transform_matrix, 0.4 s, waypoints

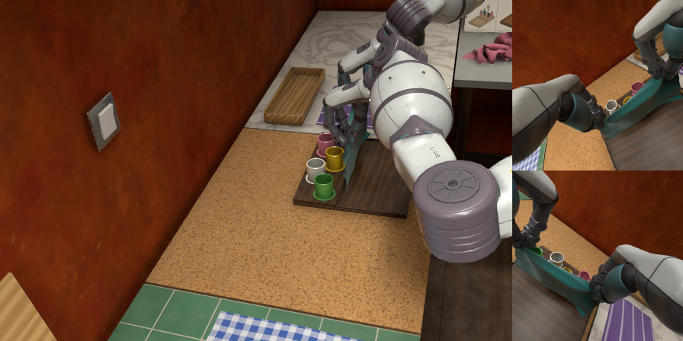R 682 -330 172, 3 0 -100, 100 -4 3, 0, tips 21 45 155, 34 60 154, 8 61 154. L 699 -142 181, 3 -1 -100, -97 23 -4, 0, tips 20 -45 155, 33 -59 154, 9 -60 154. Camera 625 1017 916, 21 -79 -58, -98 -18 -10
right matrix: 0.037 0.999 0.030 0.682 0.999 -0.037 0.004 -0.330 0.005 0.029 -1.000 0.172; gripper: 0.000; thumb: 0.021 0.045 0.155; index: 0.034 0.060 0.154; middle: 0.008 0.061 0.154
left matrix: -0.235 -0.971 0.035 0.699 -0.972 0.235 -0.015 -0.142 0.006 -0.037 -0.999 0.181; gripper: 0.000; thumb: 0.020 -0.045 0.155; index: 0.033 -0.059 0.154; middle: 0.009 -0.060 0.154

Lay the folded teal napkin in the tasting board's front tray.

right matrix: 0.037 0.999 0.029 0.682 0.999 -0.038 0.004 -0.330 0.005 0.029 -1.000 0.162; thumb: 0.023 0.068 0.148; index: 0.031 0.054 0.151; middle: 0.008 0.054 0.151
left matrix: -0.236 -0.971 0.035 0.699 -0.972 0.235 -0.014 -0.142 0.006 -0.037 -0.999 0.170; gripper: 0.001; thumb: 0.023 -0.068 0.148; index: 0.032 -0.053 0.152; middle: 0.008 -0.053 0.151
